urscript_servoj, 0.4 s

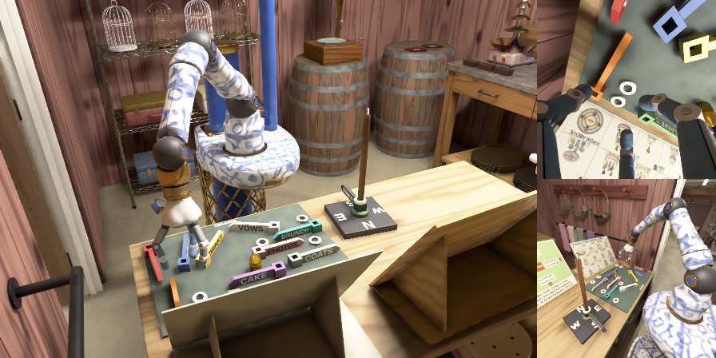R joints 44 43 12 85 1 39 -127, 559 -317 114, 27 -2 -96, 0 100 -2, 64, tips 0 -54 146, 22 13 146, -34 20 147. Torso joints 588. Base. Camera 1335 -412 731, -82 32 -48, 38 92 -4
servoj([0.7657, 0.7457, 0.2044, 1.4902, 0.0161, 0.6800, -2.2198])
rq_move(140)
set_thumb([0.000, -0.054, 0.146])
set_index([0.022, 0.013, 0.146])
set_middle([-0.034, 0.020, 0.147])
set_torso([0.588])
set_base([0.000, 0.000, 0.0000])

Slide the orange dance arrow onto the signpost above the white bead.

servoj([0.7436, 1.0010, 0.1939, 1.1213, -0.0154, 0.8066, -2.2479])
set_index([0.023, 0.013, 0.146])
